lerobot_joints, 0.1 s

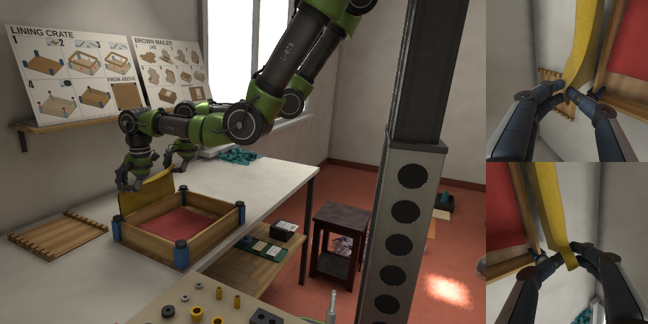R joints -24 24 66 1 -92 35, 647 -15 167, 60 -11 -79, 78 -14 61, 1, tips 0 -4 144, 12 11 147, -12 17 145. L joints -2 22 69 0 -94 -8, 682 189 166, 60 -11 -80, -78 14 -61, 0, tips 0 6 146, 12 -11 148, -12 -9 147. Torso joints 789. Base. Camera 10 904 553, 34 -89 -31, -93 -37 2
{"right_j1.pos": -24.4, "right_j2.pos": 24.3, "right_j3.pos": 66.1, "right_j4.pos": 1.4, "right_j5.pos": -92.4, "right_j6.pos": 34.6, "right_grip.pos": 1, "right_thumb_x.pos": 0.0, "right_thumb_y.pos": -3.9, "right_thumb_z.pos": 144.2, "right_index_x.pos": 11.5, "right_index_y.pos": 11.3, "right_index_z.pos": 147.2, "right_middle_x.pos": -11.5, "right_middle_y.pos": 17.4, "right_middle_z.pos": 145.1, "left_j1.pos": -1.9, "left_j2.pos": 22.2, "left_j3.pos": 69.2, "left_j4.pos": -0.4, "left_j5.pos": -93.8, "left_j6.pos": -8.4, "left_grip.pos": 0, "left_thumb_x.pos": 0.0, "left_thumb_y.pos": 6.0, "left_thumb_z.pos": 146.5, "left_index_x.pos": 11.5, "left_index_y.pos": -11.5, "left_index_z.pos": 148.3, "left_middle_x.pos": -11.5, "left_middle_y.pos": -9.0, "left_middle_z.pos": 147.0, "t1.pos": 789.1, "forward.pos": 0.0, "left.pos": 0.0, "turn_left.pos": 0.0}

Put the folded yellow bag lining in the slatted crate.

{"right_j1.pos": -25.4, "right_j2.pos": 22.2, "right_j3.pos": 66.6, "right_j4.pos": 5.1, "right_j5.pos": -95.7, "right_j6.pos": 35.8, "right_grip.pos": 0, "right_thumb_x.pos": 0.0, "right_thumb_y.pos": 8.5, "right_thumb_z.pos": 137.8, "right_index_x.pos": 11.5, "right_index_y.pos": -2.8, "right_index_z.pos": 141.4, "right_middle_x.pos": -11.5, "right_middle_y.pos": 11.4, "right_middle_z.pos": 143.0, "left_j1.pos": -1.7, "left_j2.pos": 19.6, "left_j3.pos": 70.5, "left_j4.pos": -1.5, "left_j5.pos": -98.7, "left_j6.pos": -8.7, "left_grip.pos": 0, "left_thumb_x.pos": 0.0, "left_thumb_y.pos": -11.5, "left_thumb_z.pos": 137.5, "left_index_x.pos": 11.5, "left_index_y.pos": 4.9, "left_index_z.pos": 141.4, "left_middle_x.pos": -11.5, "left_middle_y.pos": 4.1, "left_middle_z.pos": 141.2, "t1.pos": 789.1, "forward.pos": -0.1, "left.pos": 0.0, "turn_left.pos": 0.0}
